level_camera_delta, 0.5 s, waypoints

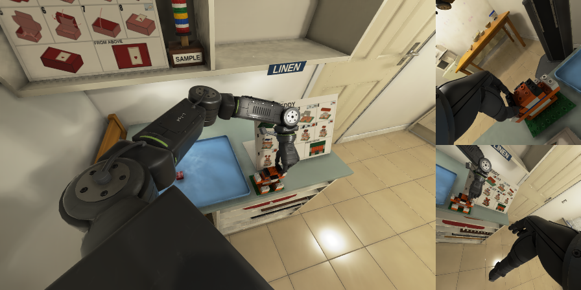R 379 245 -24, 0 100 0, 34 0 94, 81, tips 13 -10 103, 18 89 104, 3 90 105, -11 90 102, -24 88 86. L 243 494 313, 0 100 0, -18 0 98, 15, tips 13 -20 104, 12 -58 105, 6 -38 52, -8 -36 47, -18 -35 43. Base. Head 43 49. Camera 611, 0 75 66, 100 0 0

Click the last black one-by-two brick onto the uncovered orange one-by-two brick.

R500500500500500500500t500500500 L499507499500500500485t502470488i505531487m500500500r500500500l500500500 B500500500 E499500
